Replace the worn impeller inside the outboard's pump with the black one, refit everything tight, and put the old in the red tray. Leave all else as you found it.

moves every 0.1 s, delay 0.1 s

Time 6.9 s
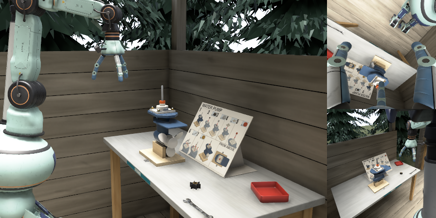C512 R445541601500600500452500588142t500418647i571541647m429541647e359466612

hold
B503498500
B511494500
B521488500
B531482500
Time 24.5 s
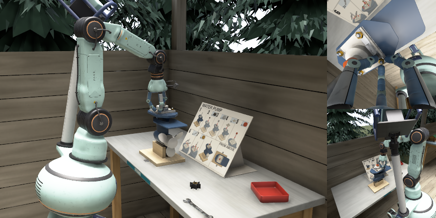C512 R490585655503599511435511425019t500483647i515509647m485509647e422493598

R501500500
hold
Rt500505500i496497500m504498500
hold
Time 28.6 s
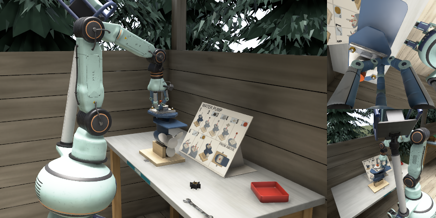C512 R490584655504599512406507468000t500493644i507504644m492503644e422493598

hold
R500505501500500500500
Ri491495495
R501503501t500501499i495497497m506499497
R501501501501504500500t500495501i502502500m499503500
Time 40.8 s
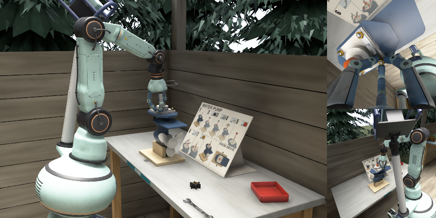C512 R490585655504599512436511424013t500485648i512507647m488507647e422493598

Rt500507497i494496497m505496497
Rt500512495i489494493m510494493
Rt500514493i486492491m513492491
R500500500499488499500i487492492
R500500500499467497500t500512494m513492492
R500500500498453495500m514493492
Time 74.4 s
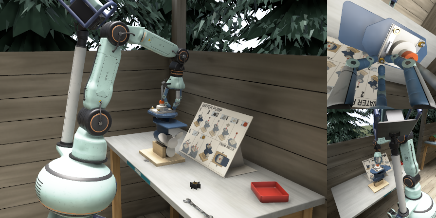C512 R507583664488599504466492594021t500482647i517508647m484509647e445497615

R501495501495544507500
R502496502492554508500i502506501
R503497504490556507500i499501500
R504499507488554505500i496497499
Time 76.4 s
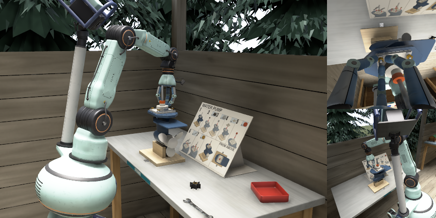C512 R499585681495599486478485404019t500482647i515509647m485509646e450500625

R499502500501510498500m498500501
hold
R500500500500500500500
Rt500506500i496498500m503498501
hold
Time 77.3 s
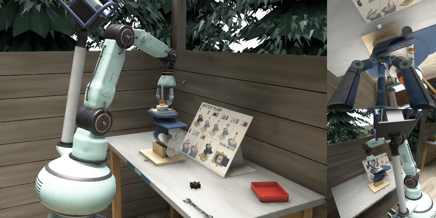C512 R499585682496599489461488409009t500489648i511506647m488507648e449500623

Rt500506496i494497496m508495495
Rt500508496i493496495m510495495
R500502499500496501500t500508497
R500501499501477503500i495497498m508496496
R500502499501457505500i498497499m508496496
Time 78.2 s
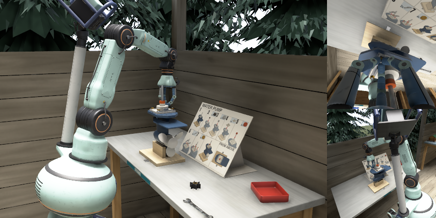C512 R499585682496599489543491410003t500489647i507505645m491504646e449499623

R500503499502444507500
R500503499502445507500t500505498i496497498m506497497
R501503499502446507500t500506497i495497497m507497496
R501503498502444507500i494496497m508496495
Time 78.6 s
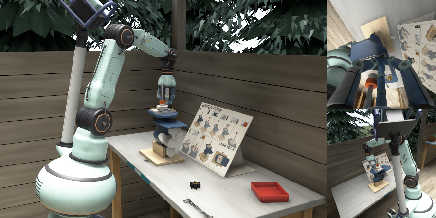C512 R499585682496599489595501470002t500491646i507505645m491504646e449499623

R501503498502444507500t500508496i493496496m509495495
R501503499502446506500i492495495m510495494
R501504499502445506500t500509495i490495494m511494493
R501504499502445507500t500510495i489494494m512493493
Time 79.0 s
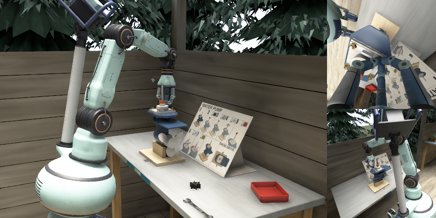C512 R498585682496599489586509550002t500491646i508504645m492504645e449499623

R501504499502445507500
R501504499501445507500
R501504499501445507500
R501504500501445508500
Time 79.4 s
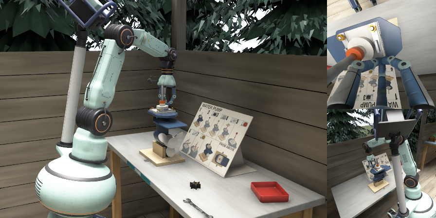C512 R499584681496599488521512597001t500493645i508504645m493505645e449499623

R501504500498445510500
R501505500496445511500
R501505500499446510500
R500505499503446509500
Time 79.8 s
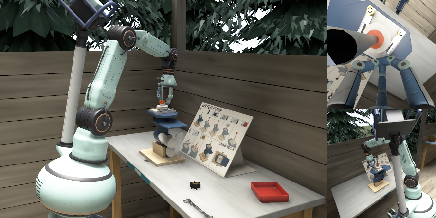C512 R499584682493598482441510580000t500494644i509504646m494506645e451501626

R500504498506447507500
R500504498508446506500
R500504498506445507500
R500505498504444507500
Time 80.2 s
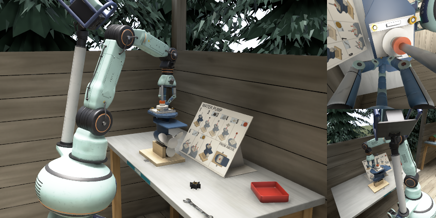C512 R499584682496599488400496504000t500495644i508504646m493506645e449500623

R500505499502444507500
R500505499502449506500
R501505499501467504500
hold
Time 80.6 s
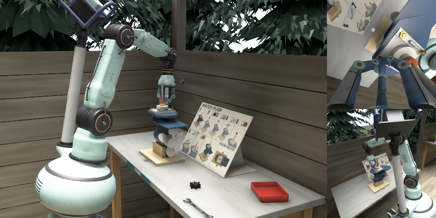C512 R499584682496599489419490442000t500495644i508504646m493506646e449499623

hold
hold
R501503499t500504498i491495494m509493494
R501502499499503500500t500498500i497499497m502497497
R501499500494521498500t500490502i505503500m494501500
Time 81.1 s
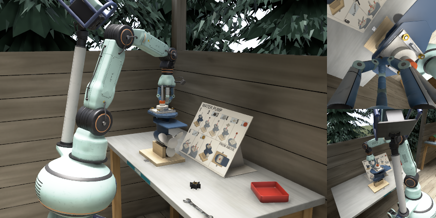C512 R499584682496599489421490439000t500495644i508504646m493506646e449499623

R502497501490541496500t500488503i507505501m492503501
R501498502491551494500t500489503i508505503m492504502
R500499501494554491500t500495501m495503501
R500500500495554489500t500499500i502501501
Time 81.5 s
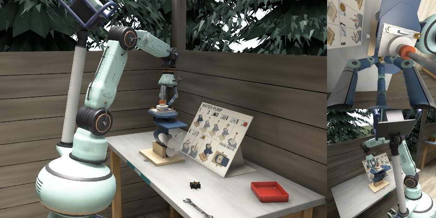C512 R499583682493598481400492497018t500482647i514508646m485508646e451501626

R500500500496553489500
R500500500496554489500
R500500500496554489500m501500500
R500500500496554489500
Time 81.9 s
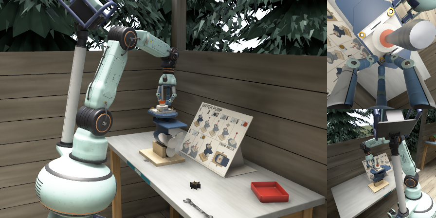C512 R499583682493598480429509570020t500482647i515509647m484509646e451501627

R500500500496554489500
R500500500496555489500
R500500500497553489500
R500500500496554488500
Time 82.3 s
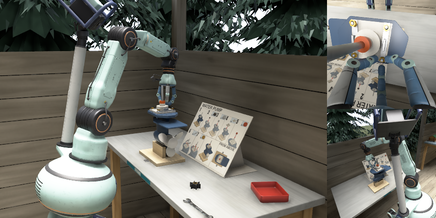C512 R499583682493598480505520598019t500482647i515509647m485509646e452502627

R500500500496554489500
R500500500497554489500
R500500500497553489500
R500500500496554489500
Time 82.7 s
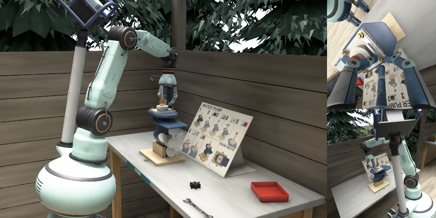C512 R499583682493598480583516553019t500482647i515509647m485509646e451501627

R500500500496554489500
R500500500496553489500
R500500500496554489500
R500500500497554489500
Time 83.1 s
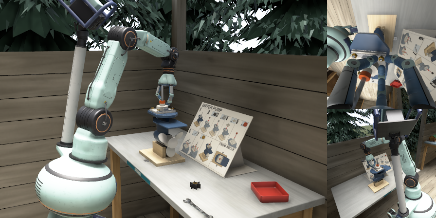C512 R499583682493598480599504484019t500482647i515509647m485509646e452501627

R500500500497554489500
R500500500496554489500
R500500500496554489500
R500500500496553489500
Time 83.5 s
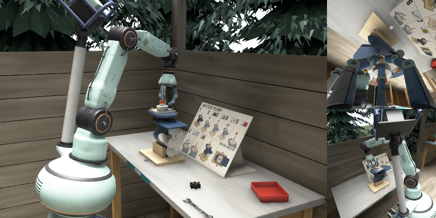C512 R499583682493598480555487417019t500482647i515509647m485509646e452502627

R500501499497554489500
R500504499501553489500
R499507498505547489500
R499505498504530493500
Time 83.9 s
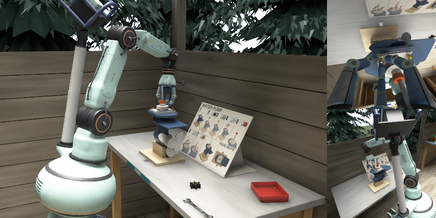C512 R499585682494599485477484404019t500482647i515509647m485509646e451501626

hold
R500501500m498501501
hold
Rm498501501
hold
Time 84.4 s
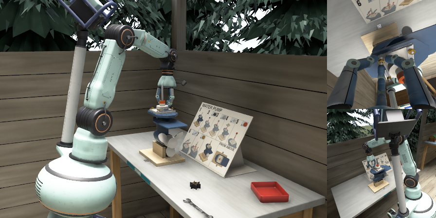C512 R499585681495599488461487409019t500482647i515509647m485508646e449500623

Rt500505500i495497500m504499501
hold
Rt500505500i495497500m505498500
Rt500503500i495497500m501500500
Rt500503498i495497497m505497497
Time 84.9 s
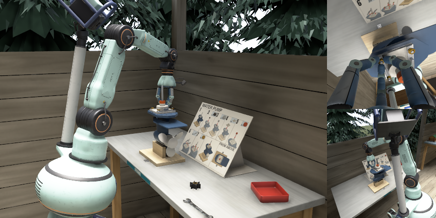C512 R499585681495599488461487409011t500487647i510506647m487507647e449500623

Rt500507496i490494494m511494494
Rt500511494i486492490m516491491
hold
R500501500501488501500
R500502500501466504500t500507497i495497498m511494494
R500503500502451506500t500502499i494496497m507496496
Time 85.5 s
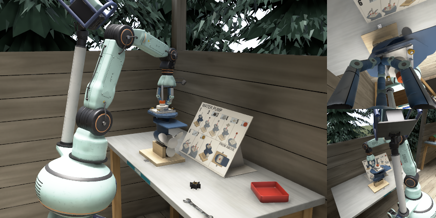C512 R499585681496599489467488406002t500492644i507504645m491505645e449499623

R500503500502446507500t500502499i493495496m509496495
R500503500502445507500t500503498i492494495m510495494
R500503500502445507500
R499503499502445507500t500505498i491494494m512495493
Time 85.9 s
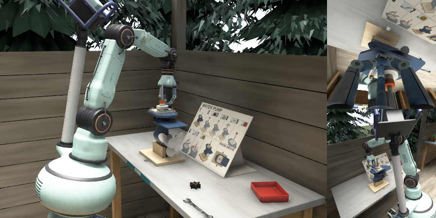C512 R499585681496599488543491410001t500492644i506505644m490504645e449500623

R499503499502445506500
R499503499502445507500
R499503499502446507500
R500503499502445507500
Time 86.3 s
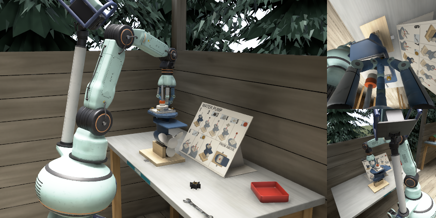C512 R499585682496599489596500470000t500492644i505505644m491503645e449499623

R499503498502444507500
R499503498502445507500
R500504498501445507500
R500504498501444507500
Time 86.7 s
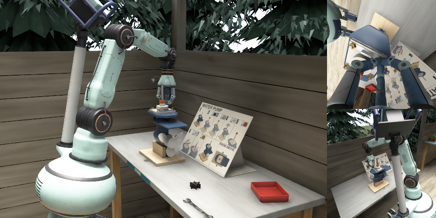C512 R499584682496599489586509550000t500492644i506505644m492502644e449499623

R500504498502445507500
R500504498502445507500
R501504498501445507500
R501504499499444508500
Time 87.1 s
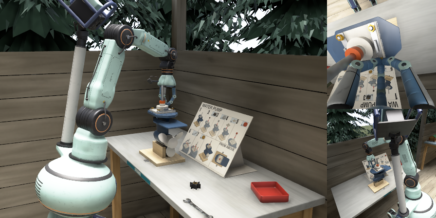C512 R499584682496599489521511597000t500492644i507505645m492503644e449499623

R501504499496445510500
R501504499496446511500
R501504499500446510500
R501504498505446509500
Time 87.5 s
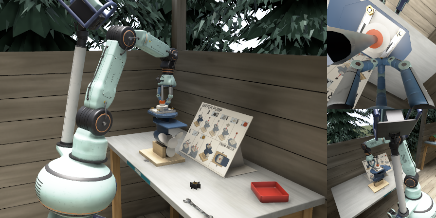C512 R498584682493598482434509574000t500493644i507505645m493504644e451501626

R501504497508447507500
R501504497508445506500
R501504498505445506500
R501504498503446506500
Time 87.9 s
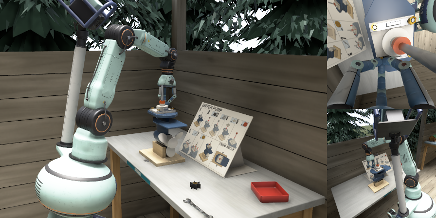C512 R498584682496599488401497513000t500493643i507506645m493504644e449500623

R501504498502444507500
R502504499501458505500
R502504499500480503500
R501504499500494501500
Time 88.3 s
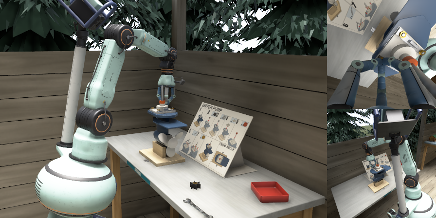C512 R498584682496599488419490442000t500494643i507506645m493505644e449499623

hold
hold
R501503499t500502499i492493494m508495495
R502501499499504500500t500497501i498497498m502499499
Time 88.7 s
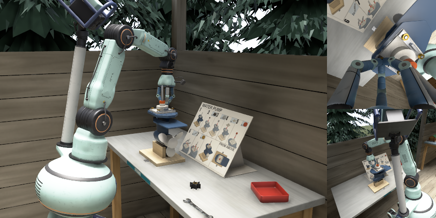C512 R498584682496599488422489438000t500494643i507506645m493504644e449499623

R502499500494522498500t500491503i506501501m495503502
R502498502490541496500t500489504i509503502m492504502
R502498502491551493500i508504502m492504501
R501499501494554490500m495503501
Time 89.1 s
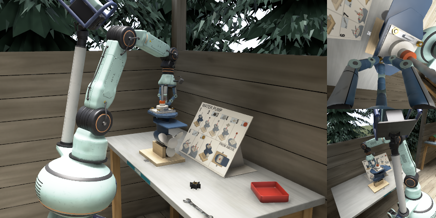C512 R499584682493598481404489476014t500484646i512507646m487507646e451501626

R499499500496554489500t500499500m498501500
R499500500496554489500
R500500500496555489500
R500500500496554489500
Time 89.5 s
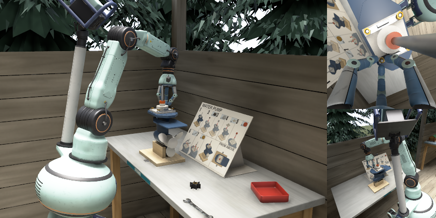C512 R499583682493598480417506555019t500483647i515509647m484509646e451501627

R500500500496553489500
R500501500497553489500
R500500500497553489500
R500500500496554489500
